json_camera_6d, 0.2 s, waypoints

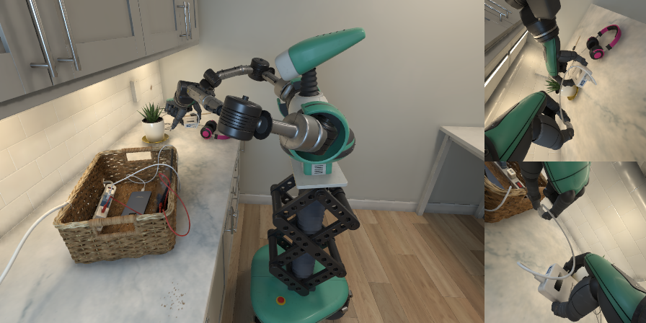R -239 -186 1239, -7 77 63, -97 8 -22, 54, tips 15 12 125, 24 81 125, 6 81 125, -10 42 56, -22 42 51. L -276 -150 1088, -45 77 45, 20 57 -80, 3, tips 15 -34 125, 16 -58 126, 7 -45 63, -10 -42 56, -22 -42 51. Base. Camera 1494, 1 -88 -47
{"right": {"position": [-0.239, -0.186, 1.239], "rotation": [0.220, 0.627, -0.747, -0.973, 0.084, -0.215], "gripper": 0.054, "thumb": [0.015, 0.012, 0.125], "index": [0.024, 0.081, 0.125], "middle": [0.006, 0.081, 0.125], "ring": [-0.010, 0.042, 0.056], "little": [-0.022, 0.042, 0.051]}, "left": {"position": [-0.276, -0.150, 1.088], "rotation": [0.872, 0.269, 0.409, 0.197, 0.573, -0.796], "gripper": 0.003, "thumb": [0.015, -0.034, 0.125], "index": [0.016, -0.058, 0.126], "middle": [0.007, -0.045, 0.063], "ring": [-0.010, -0.042, 0.056], "little": [-0.022, -0.042, 0.051]}, "base": [0.000, 0.000, 0.000]}

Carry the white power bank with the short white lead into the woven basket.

{"right": {"position": [-0.238, -0.223, 1.219], "rotation": [0.219, 0.628, -0.747, -0.973, 0.084, -0.215], "gripper": 0.039, "thumb": [0.017, 0.045, 0.117], "index": [0.022, 0.064, 0.123], "middle": [0.006, 0.065, 0.121], "ring": [-0.011, 0.042, 0.056], "little": [-0.022, 0.042, 0.051]}, "left": {"position": [-0.282, -0.167, 1.060], "rotation": [0.872, 0.269, 0.410, 0.198, 0.572, -0.796], "gripper": 0.000, "thumb": [0.017, -0.058, 0.115], "index": [0.020, -0.033, 0.115], "middle": [0.007, -0.045, 0.063], "ring": [-0.011, -0.042, 0.057], "little": [-0.021, -0.041, 0.052]}, "base": [0.000, 0.000, 0.000]}
